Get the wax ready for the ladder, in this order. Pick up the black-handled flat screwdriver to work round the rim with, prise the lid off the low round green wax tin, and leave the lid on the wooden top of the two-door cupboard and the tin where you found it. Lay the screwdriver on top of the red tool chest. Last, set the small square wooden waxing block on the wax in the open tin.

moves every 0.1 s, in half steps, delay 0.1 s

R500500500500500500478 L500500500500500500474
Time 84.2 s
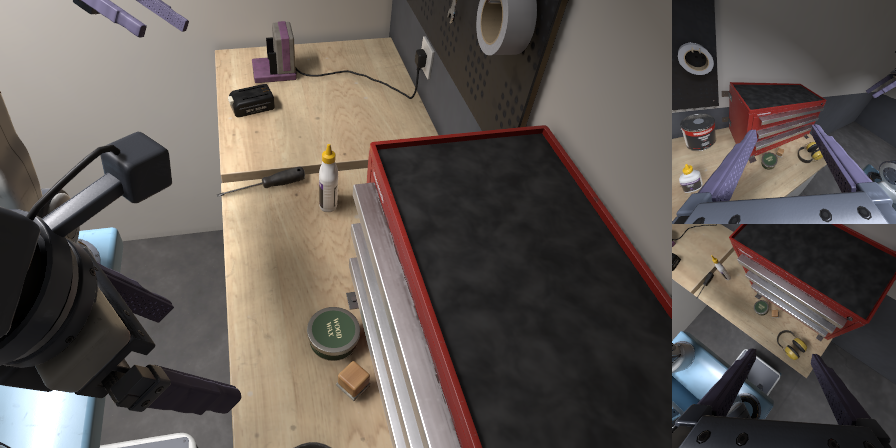C547 R476589302529590533566506425080e394564296 L442593429582529451461465415080e393562388

R510510503502498496500 L503514506504508502500
R523524508506494494500 L510538515509522505500
R535544516510490489500 L515558524512534507500
R541560521513488489500 L517568527515540506500
R537570524513488489500 L515568528517540507500
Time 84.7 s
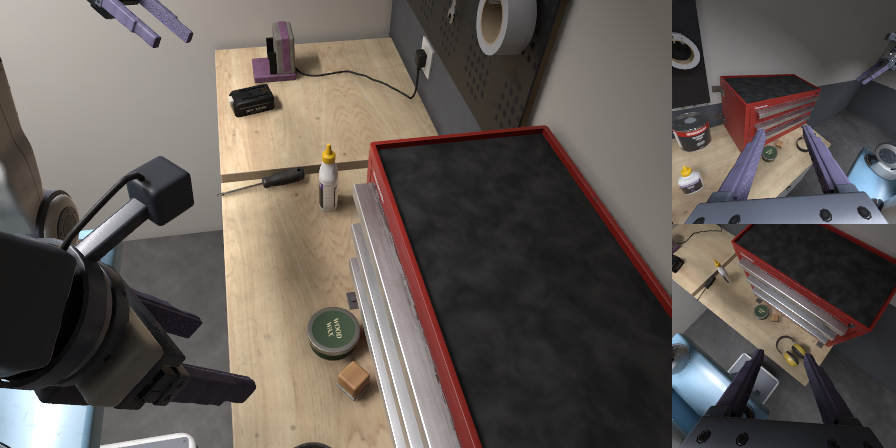C547 R483597305532586540571507430058e394564296 L445603433569536437445470422054e394564400

R533574527511490488500 L515568531518540505500
R528576528510490489500 L515568531518540505500
R523578530509490491500 L515568531518540505500
R518580530508492493500 L515568531518540505500
R514582530507492495500 L513568532519540503500
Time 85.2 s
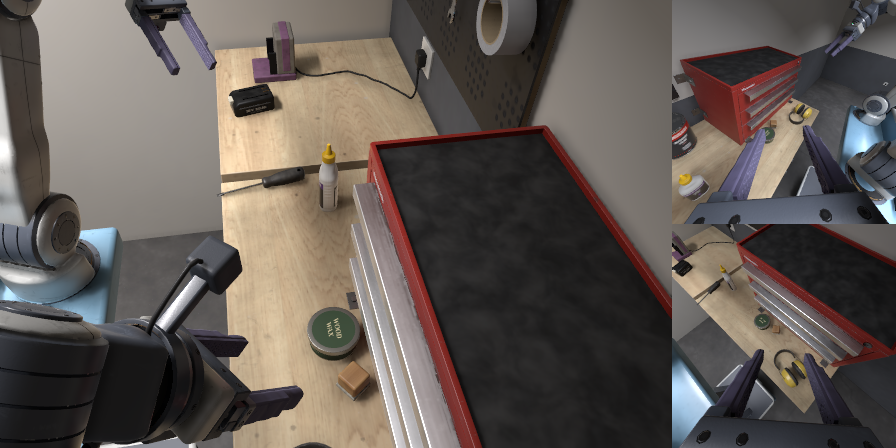C547 R488613311534581548576507436058e395564296 L448617439548547426426476437054e401570417

R511580531506494497500 L512566533519540503500
R509582530506494497500 L514566534519540503500
R506580531506494497500 L515564535518540500500
R504582531505494498500 L515564535518540500500
R503582533504494497500 L513564536519540499500
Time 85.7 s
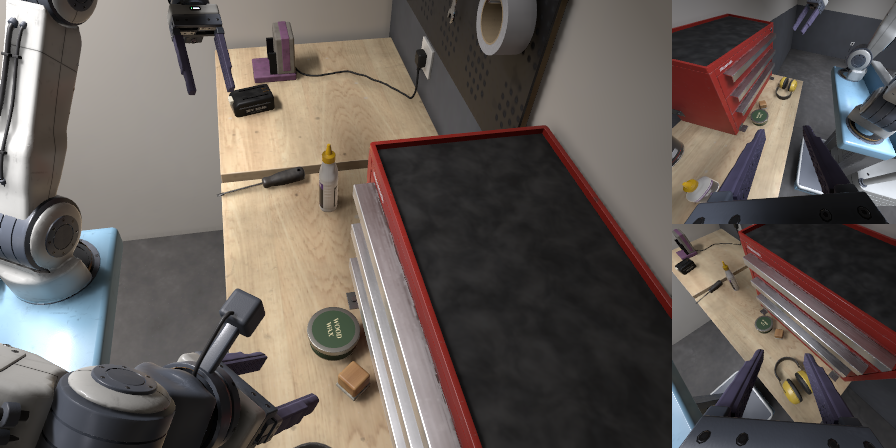C547 R490632318533577554580508440058e399563294 L451632447522558422409482461054e411579430

R503580533504494497500 L513564536519540499500
R503580533504496497500 L513564539519540499500
R501580532505496498500 L515562540519540499500
R501580532 L515562540520540497500
R500580534503496499500 L515560540519540494500
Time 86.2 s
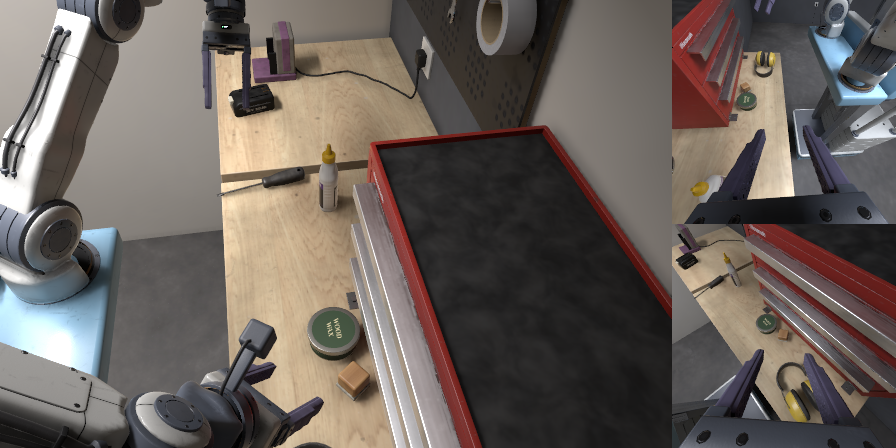C547 R491650326532575558582509443058e409562293 L454646456499569428401487490054e422590438

R501578532503498499500 L515560540519540494500
R499572531504498497500 L515560540519540494500
R500566530504498497500 L517560541517540493500
R501562528 L516558542517540493500
R501560528501498498500 L518558543518540491500
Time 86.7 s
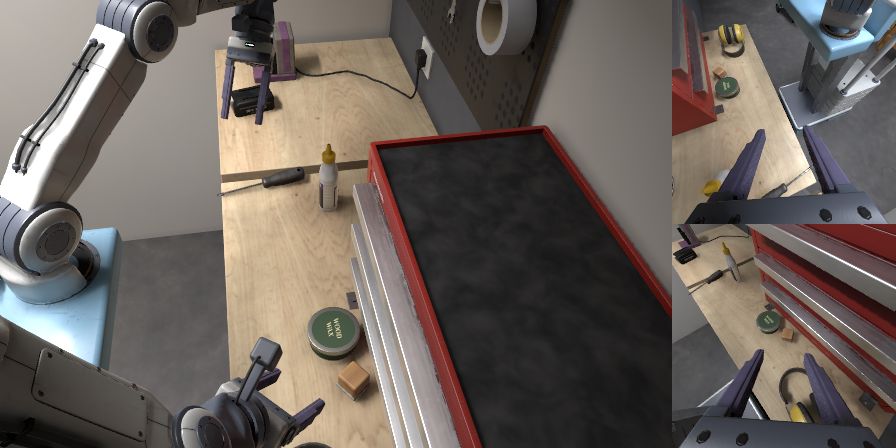C547 R491667333532573560583509445058e424564293 L458659466482579441402492520054e430600442

R502556526 L519558542519540490500
R502556526501498498500 L519558542517540489500
R504554527503500499500 L518556543517540489500
R504554527504500497500 L518556543515540488500
R504554527 L521554542515540488500
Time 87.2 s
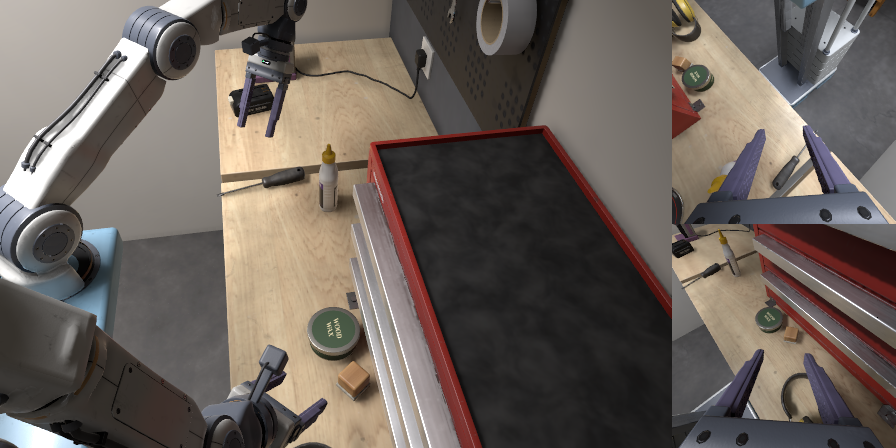C547 R492681340532572562584509446058e439568296 L462674476473588461414496551054e436606443

R506556531502502496500 L521556542514540487500
R510560532502502496500 L522556543515540485500
R513562536501502494500 L521556542515540485500
R518564539501504494500 L523556542514540482500
R525562543502506492500 L523556542514538482500
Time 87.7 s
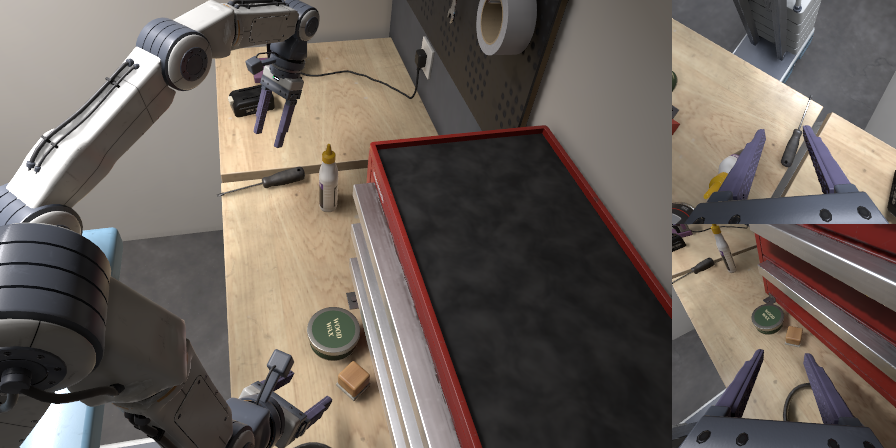C547 R494693347535570562583507445058e455577304 L467685485473594478432498573054e440611443

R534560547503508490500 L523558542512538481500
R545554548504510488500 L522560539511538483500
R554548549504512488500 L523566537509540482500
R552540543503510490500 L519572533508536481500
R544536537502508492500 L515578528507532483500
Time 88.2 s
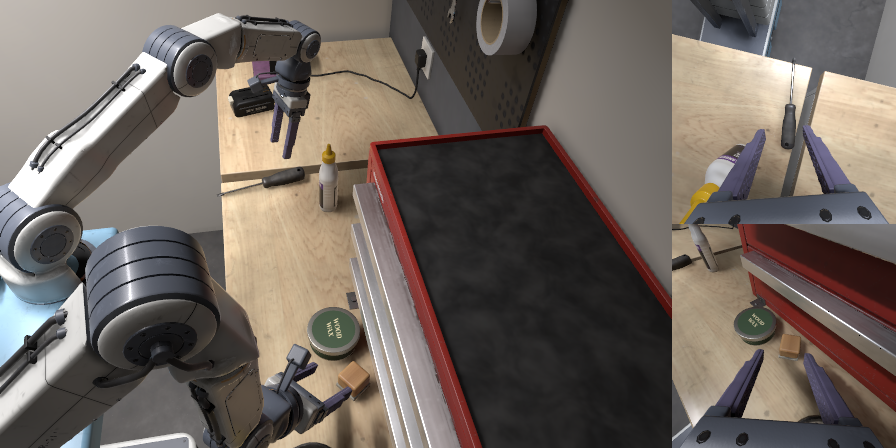C547 R505706359546565560579501439058e467591316 L472701494483598492459500591054e441614444

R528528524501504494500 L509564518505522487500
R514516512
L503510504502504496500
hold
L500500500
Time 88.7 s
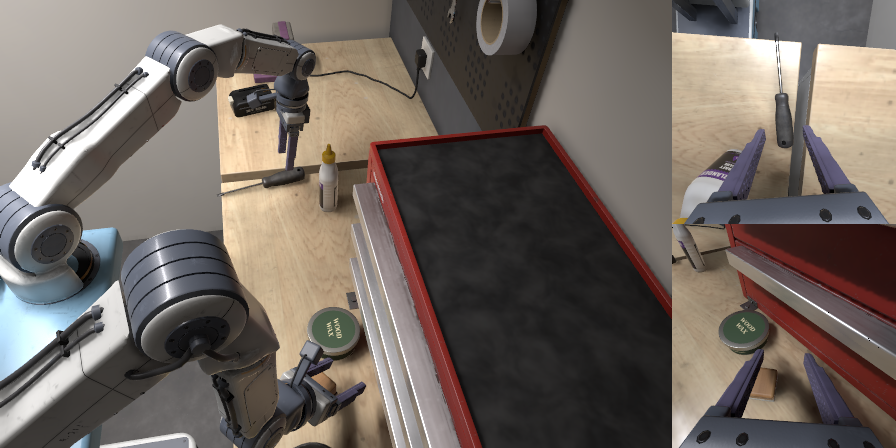C547 R508709361548564560578500438058e470595319 L474708496487599495466500594054e440617445

hold
hold
R493504512500486500522 L498530499
R487508525500470500500 L499558497500502500500
R482512534500460500500 L497570496
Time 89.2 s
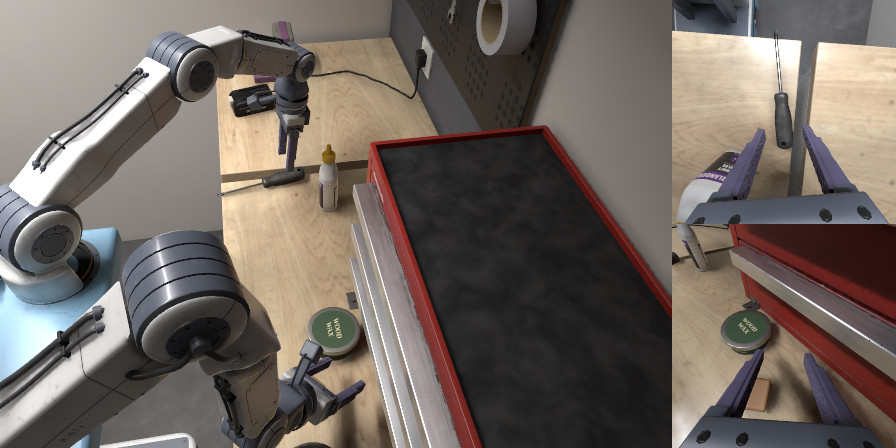C547 R507710364541564565584500446058e471596319 L473714496487599495466500594054e441619446

R482512534500458500500 L499560497
R479512532500456500500 L498548499
R479512532500456500500 L498538499
R479512532500456500500 L500522500
R481512528500460500500
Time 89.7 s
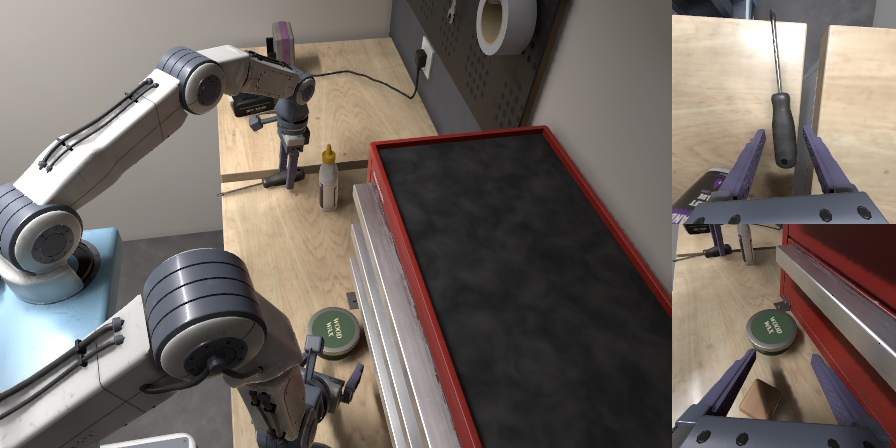C547 R502713371517564575597500478080e475600317 L473723495487599495467500594054e442625447

R488508519500472500500
R494504508
hold
hold
hold
L500500500500500500460
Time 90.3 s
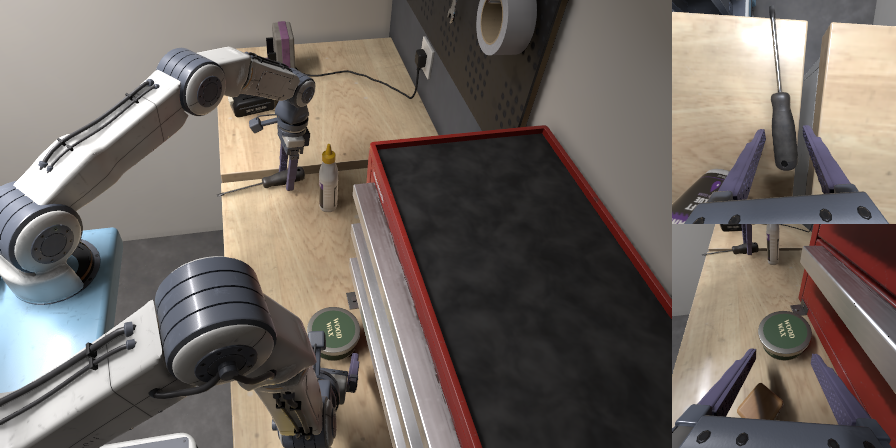C547 R501714373511564576599500487080e476602318 L473723495487599495467500594054e442625447

L500500500500500500460
L500500500500500500467
hold
L498488495500494500500
L496468486500484500500
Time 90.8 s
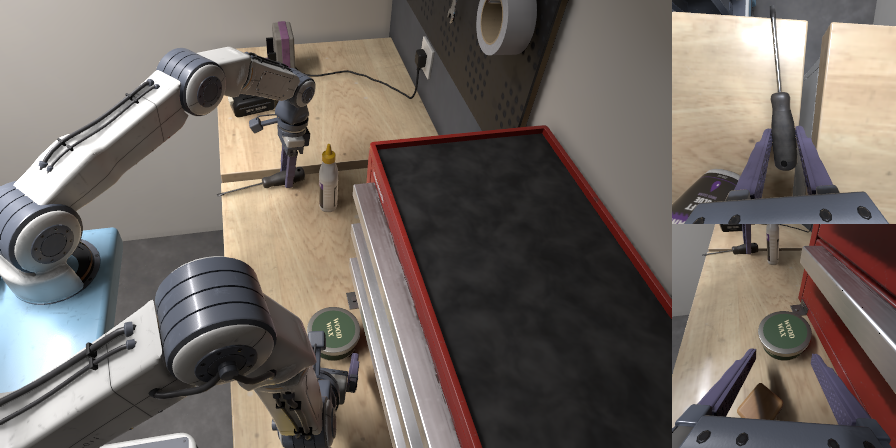C547 R501714373511564576599500486080e476602318 L473722495487599495465500594033e442625447

L493456474500472500500
L492460460499462502500
L492472451499458502500
L494482447499458502500
L494490447500458500500
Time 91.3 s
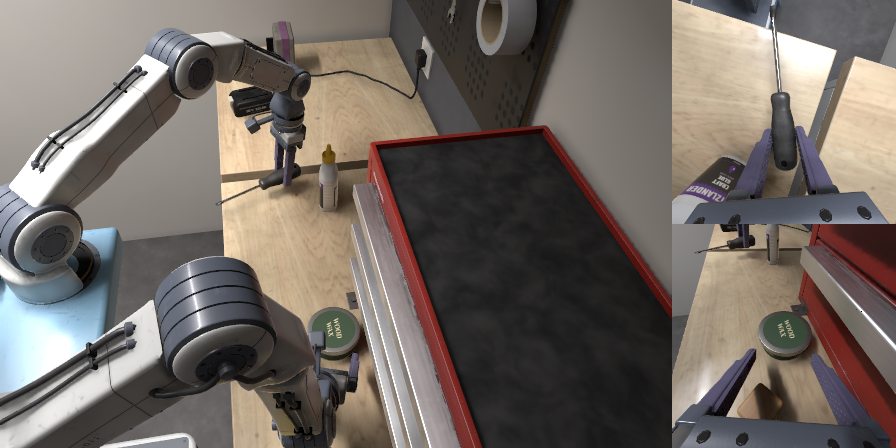C547 R501714373511564576599500486080e476602318 L471716485489599492439500579033e440613443

L497494446500456500500
L498496447498456499500
L500498448497456501500
L502500449499456502500
L505500448499456502500
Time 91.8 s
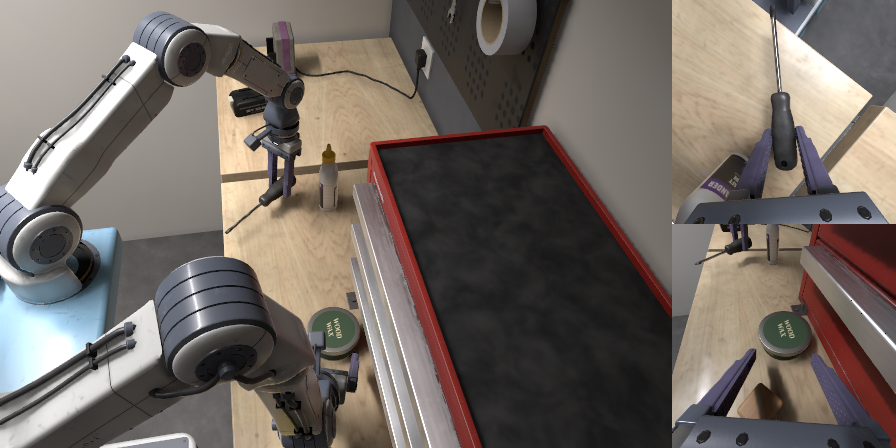C547 R501714373511564576599500486080e476602318 L471715474492599488416500553033e440605439

L506500449500458500500
L507500452498458499500
L507502452498458499500
L510502451500456500500
L510502451500456500500
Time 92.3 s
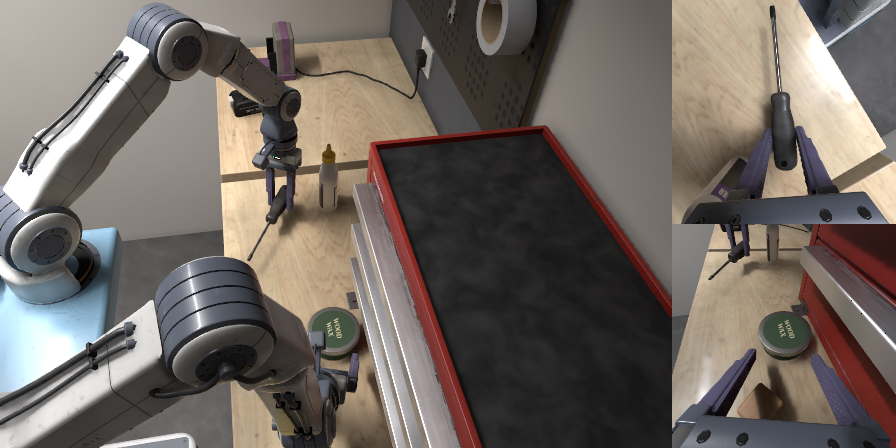C547 R501714373511564576599500486080e476602318 L473716464497599487403500526033e440600435

L512502452499456502500
L512502452497458501500
L512504452498458499500
L513506450500456500500
L513508450500456500500
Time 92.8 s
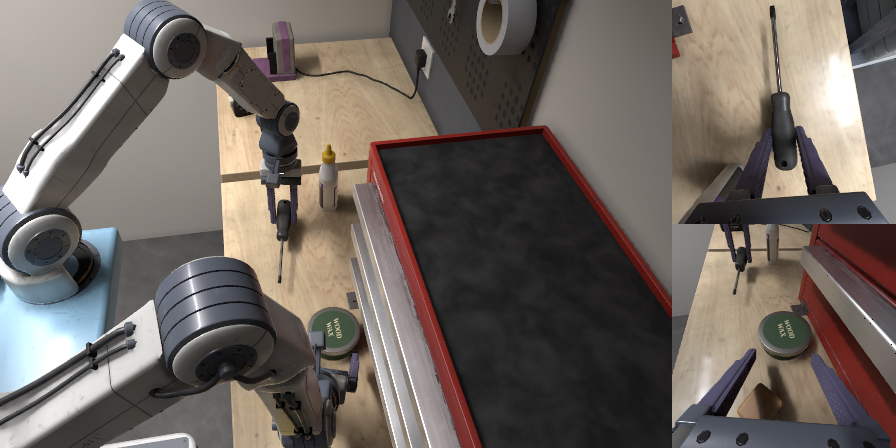C547 R501714373511564576599500486080e476602318 L476717451502599486401500488033e442596430

L512514452500458500500
L511520454498460499500
L509524462498466499500
L507528474500476500500
L502524488500486500511
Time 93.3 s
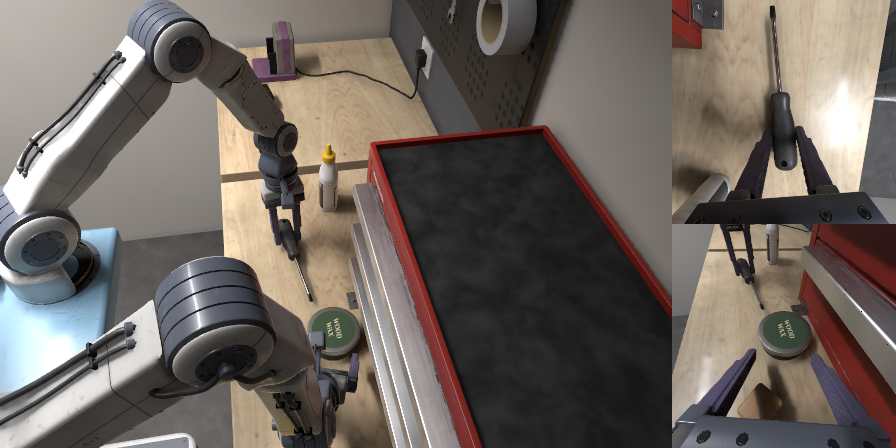C547 R501714373511564576599500486080e476602318 L478722443505599487407500462033e445596426

L500514496500492500500
hold
L500500500500500500500
L500498500492500498500
L501494498480500492500
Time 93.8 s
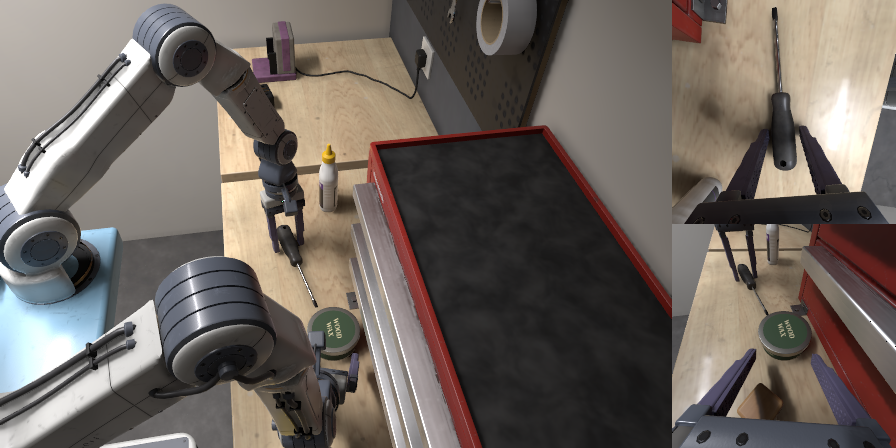C547 R501714373511564576599500486080e476602318 L478723443506599485408500460044e445598427

L501494498467500485500
L501494498460500481500
L502496496458500480500
L504496497458500480500
L503496499460500481500
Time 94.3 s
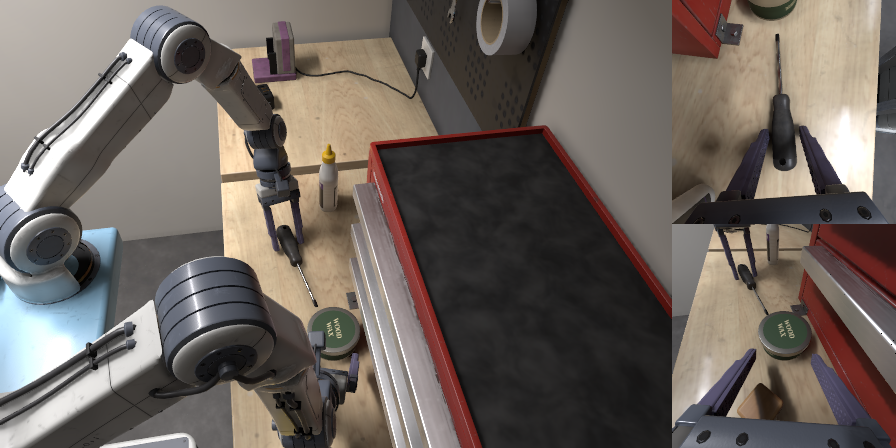C547 R501714373511564576599500486080e476602318 L478722442518589459408500460044e440604438

L501496498459500483500
L501496498460500481500
L501496498458500480500
L500498500458500480500
L500502500459500483500
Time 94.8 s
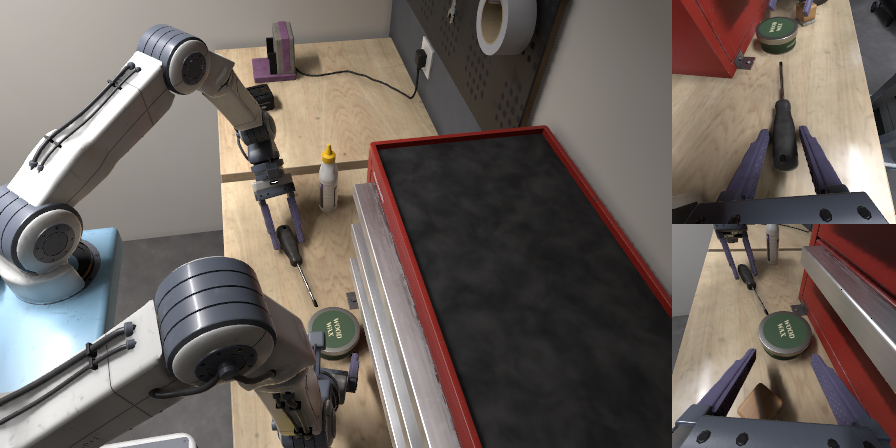C547 R501714373511564576599500486080e476602318 L479721442530566431408500460044e436618449

L501504498467500485500
hold
L500500500493500496500
L498500499
hold
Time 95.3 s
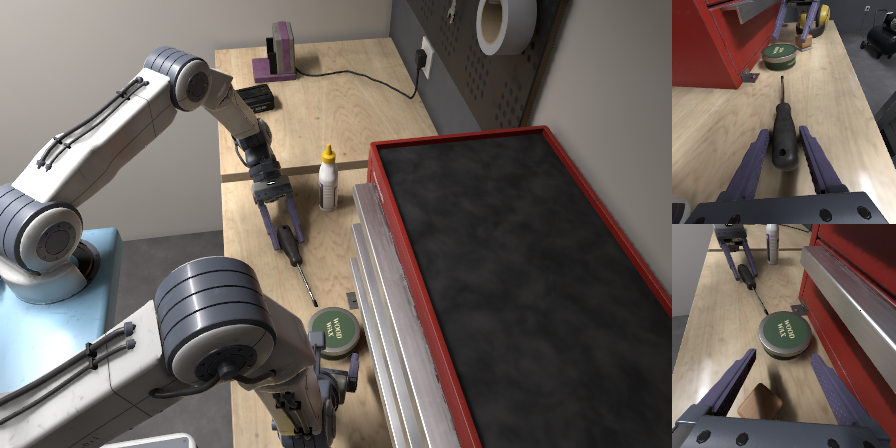C547 R501714373511564576599500486080e476602318 L479722442533556424408500461044e435627453

hold
hold
L499500502500502500500
L496500503500504500460
L497500501500504500460
L498500499500502500467
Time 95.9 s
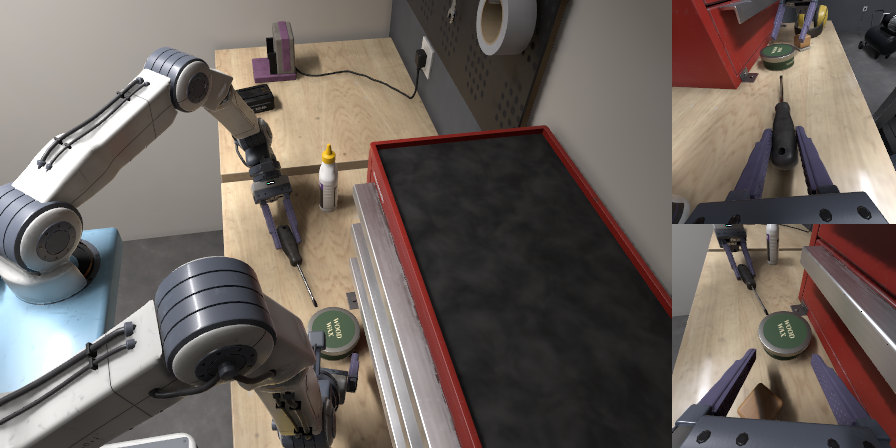C547 R501714373511564576599500486080e476602318 L478722442531556423407500462033e435628453

L498500499
L500498500
L504490497498500499500
L510480494495500497500
L514472491492500498500
L514472491492500498500
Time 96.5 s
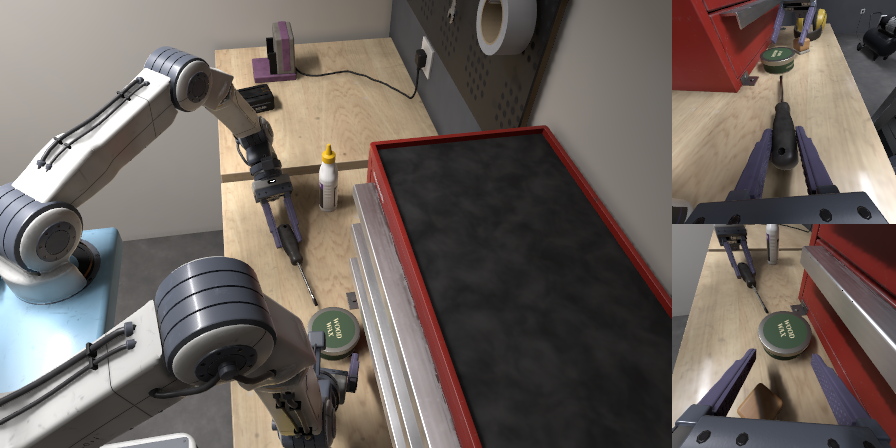C547 R501714373511564576599500486080e476602318 L480719441532554422407500462033e435627452

L510480494
hold
hold
hold
R501514507 L505506496
R501526512 L507512490
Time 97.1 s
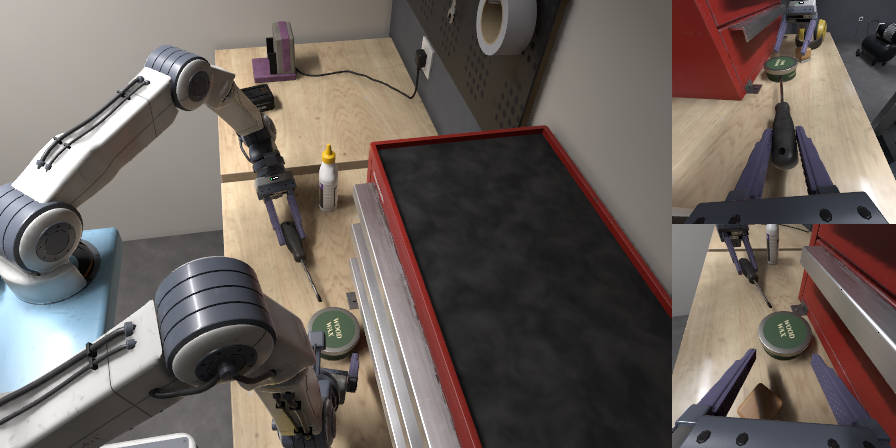C547 R501714373511564576599500486080e476602318 L481717440532552421407500462033e436626452

R502538517 L512516486
R503536515 L512516486
R503526515 L510510485
R502512517 L507504486
R501504516 L506500485
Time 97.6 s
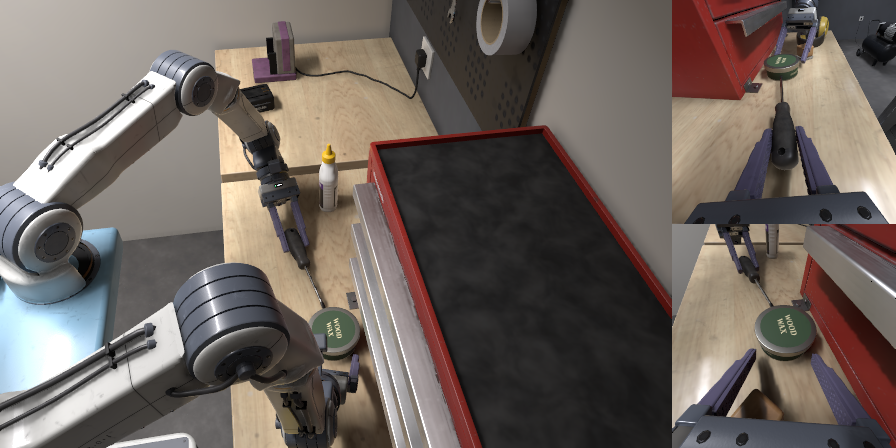C547 R502721377511564576599500487080e478609321 L483720437532552421407500462033e438628451

R501502514 L506498485
R502502510 L504498488496502498500
L502496492493502496500
L500496496491500495500
L501496498491500495500
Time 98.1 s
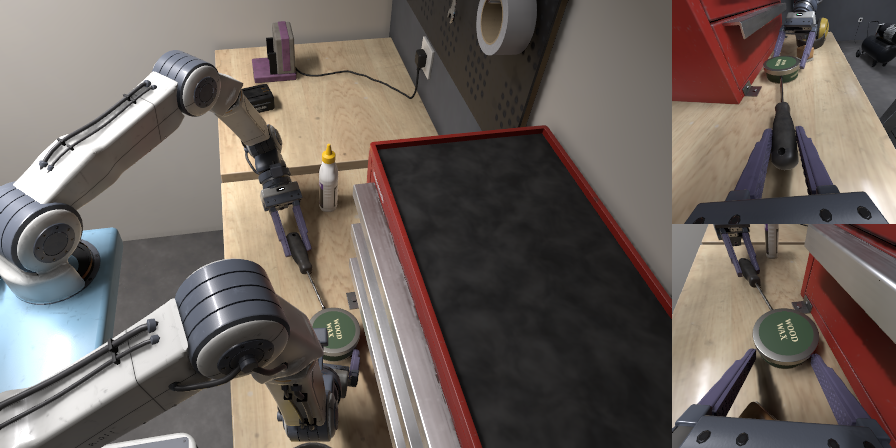C547 R502721379511564576599500486080e478609323 L484720435532549419407500463033e439629450

R499500506 L501496498
R499500511 L503500495
R497500514 L502500492
R496500516 L503494490502500501500
L506462489524498510500
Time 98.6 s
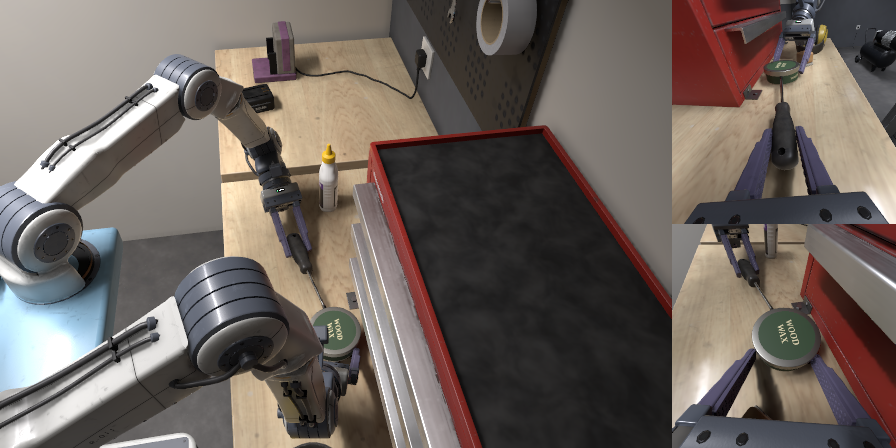C547 R502721380512565575599500485080e477609324 L484719434532548418407500464033e439629451

L507428486544498519500
R494498503 L504432488541498517500
R496498498 L500462496522498509500
R497500496 L499488502
R498500495 L500492504
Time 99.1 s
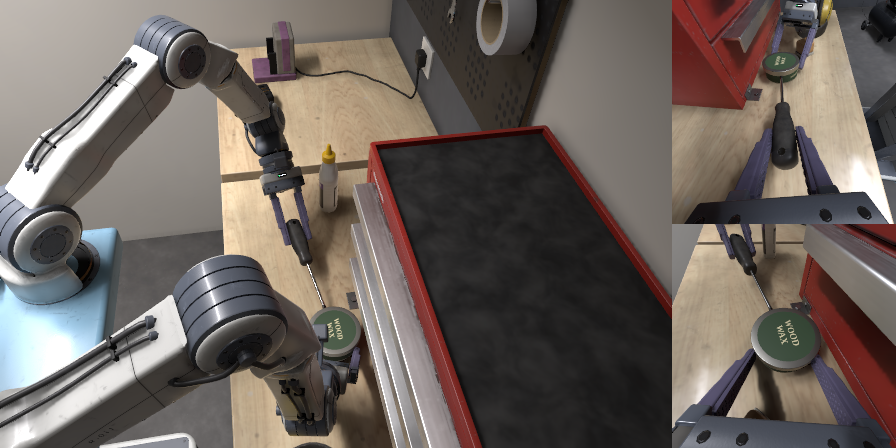C547 R502721380511564576599500485080e477609324 L484709434527568432407500463033e439608442

R498500495 L499492502498500499500
L499496502
hold
hold
R500498496 L499518502492500498500
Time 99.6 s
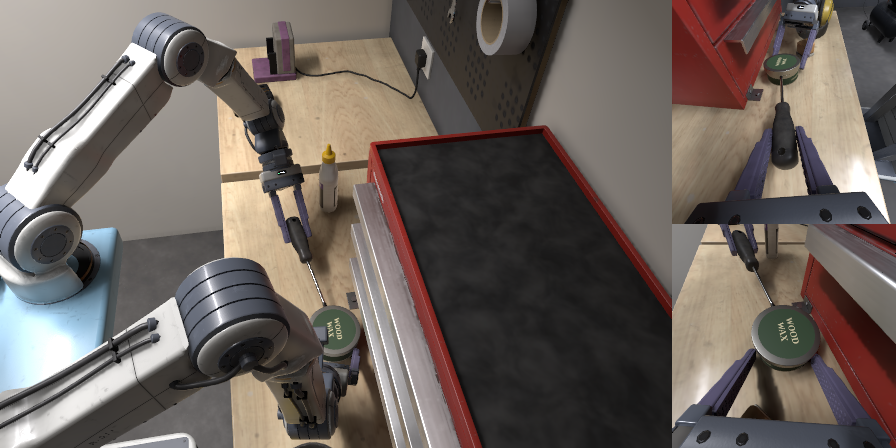C547 R502721380511564576599500486080e478609323 L484708434528568432407500463033e439608442

R498498490 L498534504483500493500
R499498486 L495544509480500492500
R497494485 L493540514480500492500
R498484487 L493528517481500492500
R499476493 L494518515483500493500
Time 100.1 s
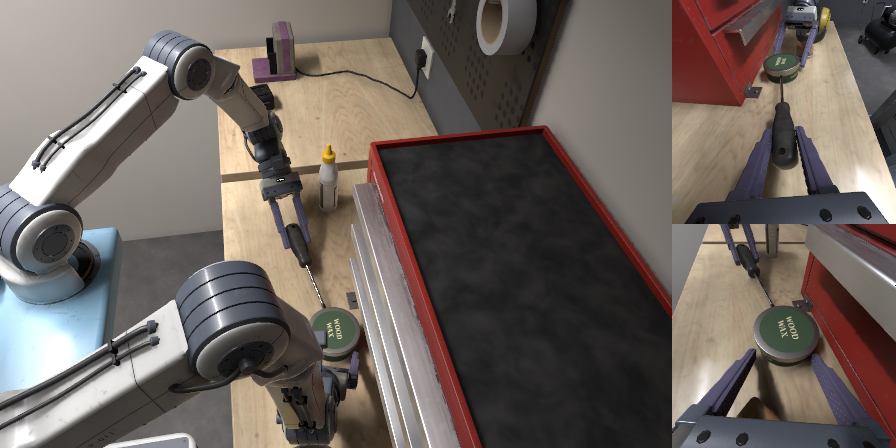C547 R501720377511564576599500486080e478608321 L483716436530558424407500463033e438622449

R499480497 L496508507488500493500
R500490500 L498502499
R502496505 L504500493496500498500
R502498510 L504498488
R502498510
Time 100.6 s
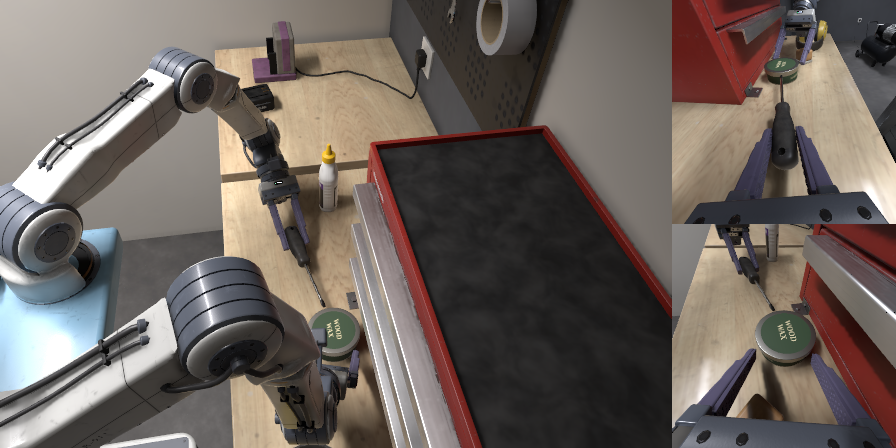C547 R501717377511564576599500486080e477606321 L483717437532551420407500463033e438627451

hold
L501498498
R500500500500500500497
hold
R500500500500500500497
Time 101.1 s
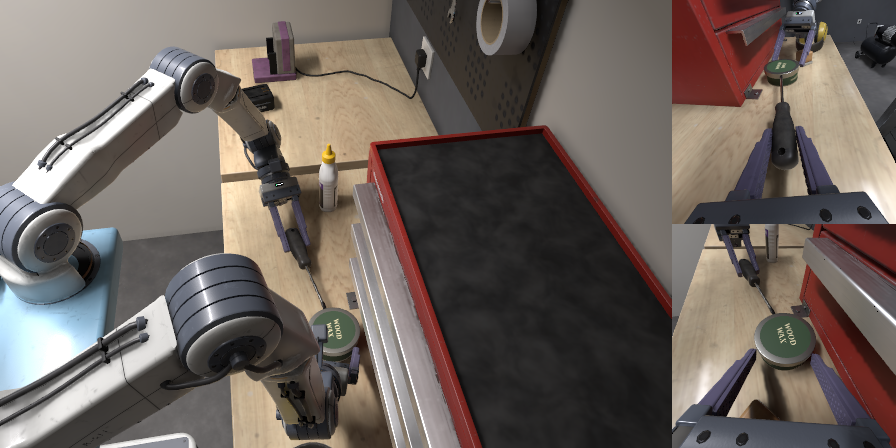C547 R502717378511564576599500486077e476606322 L484717436532551420407500463033e438626450

hold
hold
R499492502500500500497 L501492498
R499484502 L501484498
R499470502 L499470497
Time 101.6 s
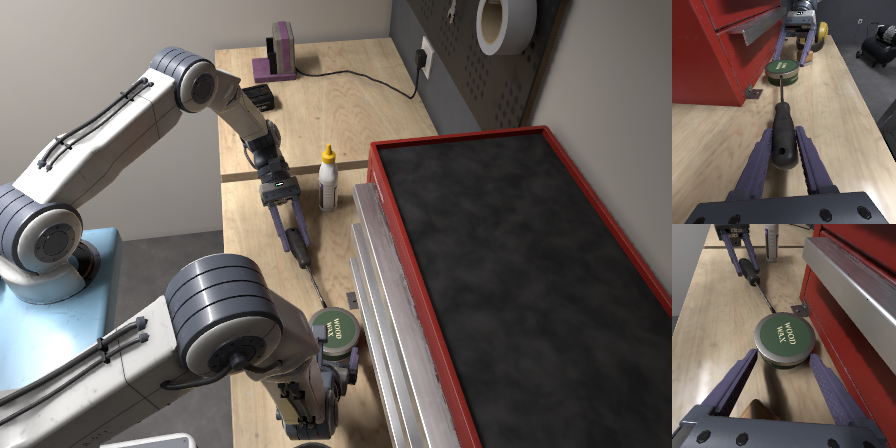C547 R502716378511564576599500486075e476605321 L484716436532551420407500463033e438625450

R499462502 L499462497
R499468502 L499470497
hold
L499496497
hold
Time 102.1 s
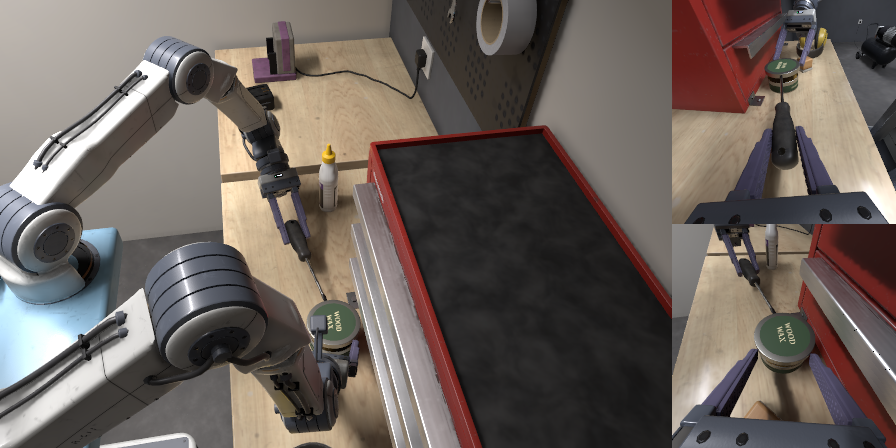C547 R502711378511565576599500486075e473600320 L484711436532551420407500463033e437621449

hold
R477498497495500502500 L479496493
R455496492486500504500 L454496489
R430494488478500504500 L429496485
R415498485473500504500 L415500482
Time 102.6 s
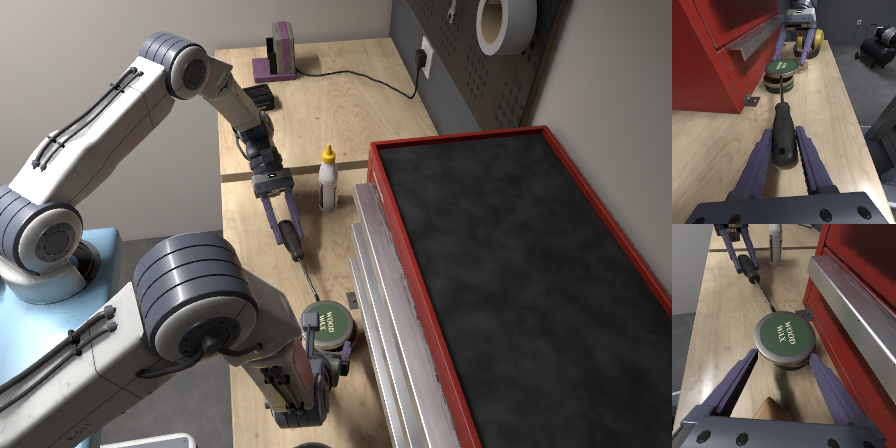C547 R493710376510571569599500486075e469596322 L475710435533551420407500462033e434618450

R407500483473498504500 L408502481
R407504483473498504500 L408504481
R417506486476498503497 L419506482
R430510488478500502500 L431510484
R452526493486500501500 L454528489
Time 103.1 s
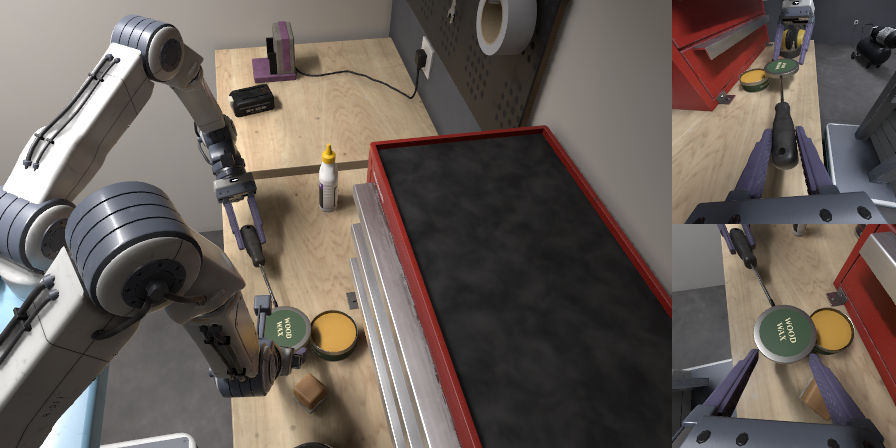C547 R475712372508583554599500486072e458587327 L457712431532551420407500463033e424613453

R470546498492498503497 L472546492
R487558500 L487550495502500501500
R495554502 L496542495507500504500
R496538503 L499524497509500505500
R499522502500500500509 L499512497509500505500
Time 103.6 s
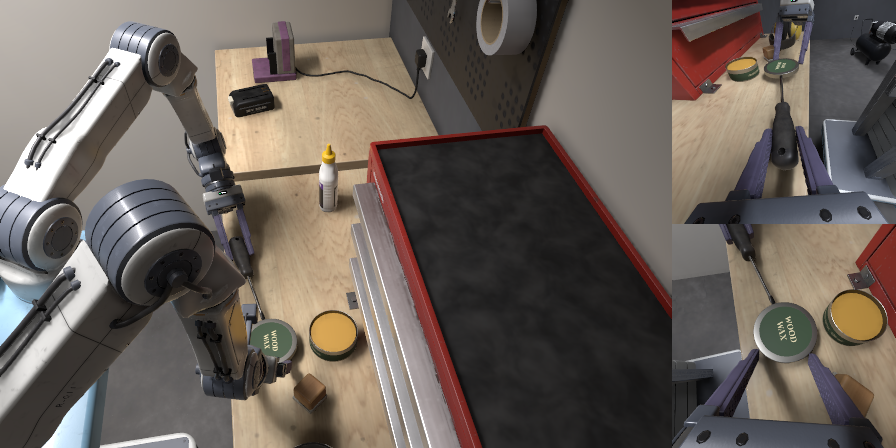C547 R473722372507585552599500486071e461595333 L455720431531555422407500463033e424618455

R498510499 L500504500
R499504497 L498500504
R498502495
hold
hold
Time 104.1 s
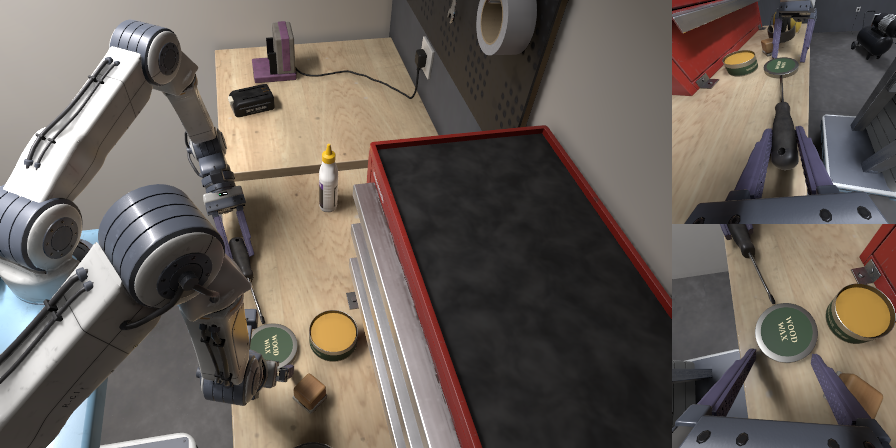C547 R472723372507585552599500486080e462596334 L454721431531556423407500463033e424617455

hold
L500500500
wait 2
R501484498 L506464501
R502470496503502499500 L516428499500498500500
R506454494505508498500 L529396493498498499500
R508450493508512497497 L540386480496498498500
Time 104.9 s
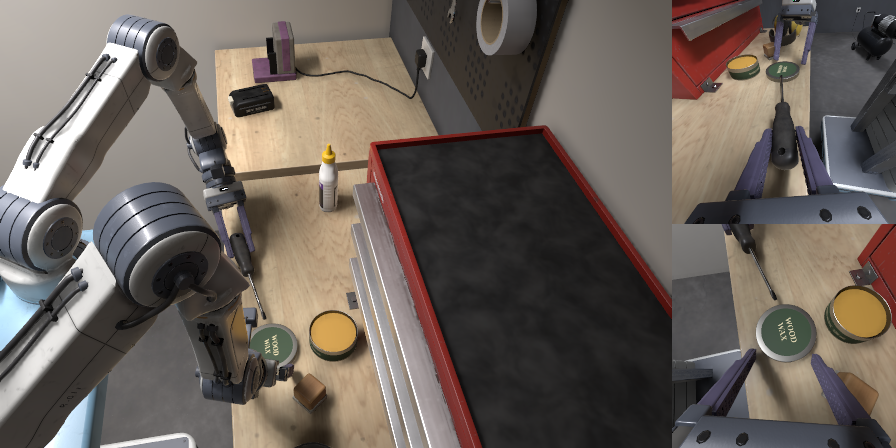C547 R473720371508585553599500485080e460592331 L456713431531557424408500462033e424608451

R516452495510516498500 L546382472495498497500
R522460496511518497500 L549382467493498496500
R530468495513520498497 L550382465493500496500
R535472494513520498500 L551384464493500496500
R543476487511520497497 L552382462491500495500
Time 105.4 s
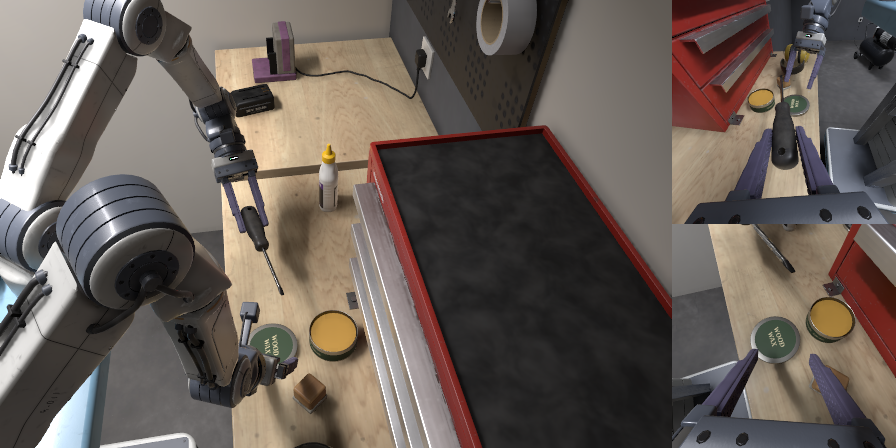C547 R478710370518579558596500471074e458587326 L468684424533553422408500461033e425591437

R550478483512518495500 L551384464490500497500
R554482479512518495497 L553384464490500497500
R556484475512518495500 L554384463491500495500
R552490473512518495497 L555384464491498495500
R548496473513518493500 L559386465491498495500
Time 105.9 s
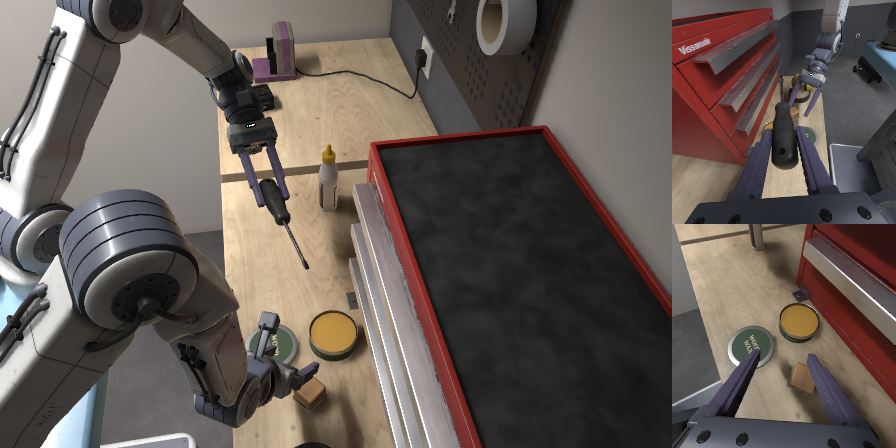C547 R490706365529573562591500458065e461587320 L480658416535547419408500461033e424580424

R541504474513520493500 L563388466493496496500
R534510477513520493500 L569392464493492496500
R526518480510518494500 L578398464495488497500
R522522484508516493500 L586406466496484498500
R512518490505512496500 L596418467500480500500
